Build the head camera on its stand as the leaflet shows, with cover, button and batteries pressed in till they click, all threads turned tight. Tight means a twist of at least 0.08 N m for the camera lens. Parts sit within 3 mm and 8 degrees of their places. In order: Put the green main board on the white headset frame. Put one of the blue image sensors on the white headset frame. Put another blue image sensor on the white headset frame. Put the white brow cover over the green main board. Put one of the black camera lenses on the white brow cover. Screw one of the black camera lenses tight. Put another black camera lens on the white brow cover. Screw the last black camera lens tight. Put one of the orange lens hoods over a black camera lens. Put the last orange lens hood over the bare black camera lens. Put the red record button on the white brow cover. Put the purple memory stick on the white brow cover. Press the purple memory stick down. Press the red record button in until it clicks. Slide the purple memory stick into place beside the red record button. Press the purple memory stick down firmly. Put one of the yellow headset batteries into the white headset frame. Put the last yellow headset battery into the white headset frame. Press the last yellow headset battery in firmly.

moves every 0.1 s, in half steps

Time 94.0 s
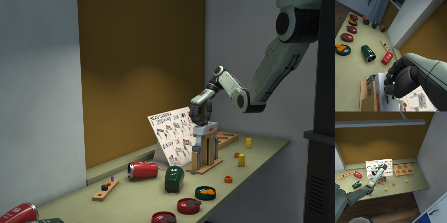C509 R542574649500600500407500464021t520534649i531575650m509573650r487549579e588540584

R501498498500498500500m500495500
Rt500505499i500497499m499499499
Rt501510498i500495499m499499498r500500498
R502500501500508500500t501508499i500497500m500500499r500500496
R502500501500540500500t501507498m500498499
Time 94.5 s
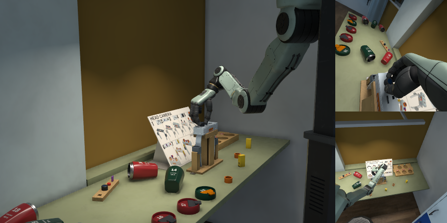C509 R543574649500600500405500470019t519535649i531575650m508573650r487549576e588541584

R501500498500570500500t501507498i499495499m500497499r500500497
R501500496500584500500t501508498r500500497
R501500498500588500500t501509498m500496498r500500497
R500502500500588500500t502511497i499494498r500501497
R501502498502584501500r500501497
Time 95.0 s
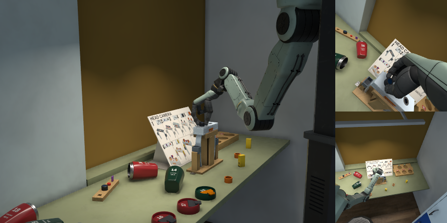C509 R543574649500600499408500540018t519535649i531574650m508572649r487549572e591555567

R501500498502582499500r500501497
R499500498501580498500r500501497
R498500499501580498500
R498500499501580498500r500501498
R499500498501578498500
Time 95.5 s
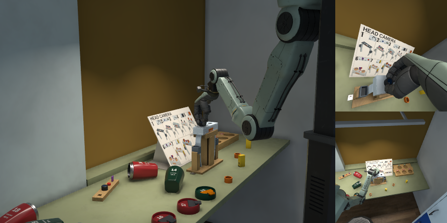C509 R543574649499600499469500595018t519536648i531574650m508572649r487551568e586562555

R499500498501578498500
R498500499501580498500
R498500499501582498500
R498500499501584498500t502509498
R498500499499584498500t501504499i499497499m500498499
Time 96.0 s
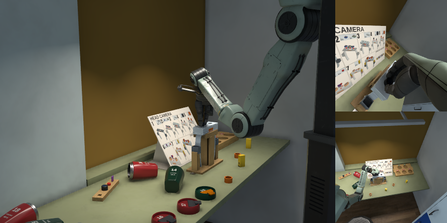C509 R543574648499600500545500589018t519536648i531574650m508572649r487551567e576559555

R498502499499586498500t499500500i500501500m500501500
R498500499499560498500t500499500
R500500500499492498500i500501500m500501500
R501500498499436498500t501499500i500501500m500501500
R502500499500416500500t501498500i500502500m500502500
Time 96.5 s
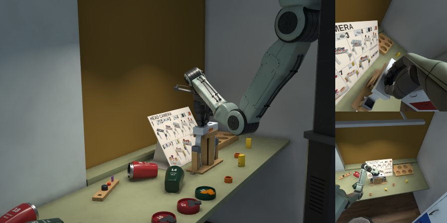C509 R543574648500600500547500589023t519534649i531576650m508574649r487551567e573557557

R502500501500414500500t500497500i500504500m500504500
R500500500500416500500t500498500
R500500500499418502500i500503500m500503500r500499502
R500500500499420502500t500501500i500501500m500502500r500499506
R502500501499422502500r500498509
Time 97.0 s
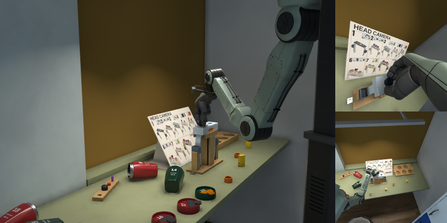C509 R543574648501600500470500596029t519532649i531580650m508579649r487550572e584562553

R501500502499422502500m500501500r500498508
R499500502499422502500r500499506
R499500502499420502500
R499500502499418502500
R500500500498418501500
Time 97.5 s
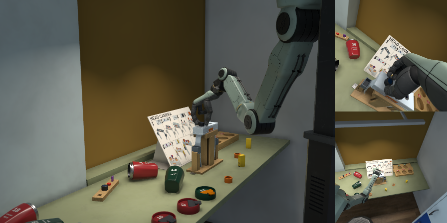C509 R543574649500600501413500549029t519532649i531580650m508580649r487549579e590558563

R500500500498414499500
R499498502498412499500t501502500i500498500m500499501
R499498502498414501500t501505500i500495500m500496501
R500498500498414501500t500505500i500495500m500495500
R500498500498434499500t500504500i500494500m500494500
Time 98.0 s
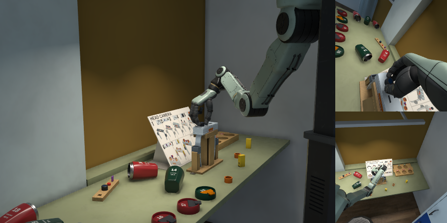C509 R543574649500600500404500471021t520536649i531576650m508576650r487549579e589544581

R500498500498470499500t499500500i499499500m500499500
R501498498t500504499i499498499m500498499
R501498498500500500500t501509497i499496498m500497498r500500497
Rt501511497i499495498m500496498
Rr500500496
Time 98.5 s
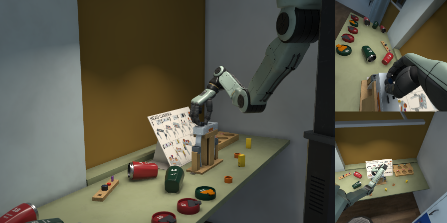C509 R543574649500600500407500464019t520537648i531575650m508575650r487549576e588540584

R500498500500520500500i499495499r500500497
R500498500500554500500r500500497
R502500499500578500500r500500497
R501500498500586500500
R501500498500586500500m499495498r500501497
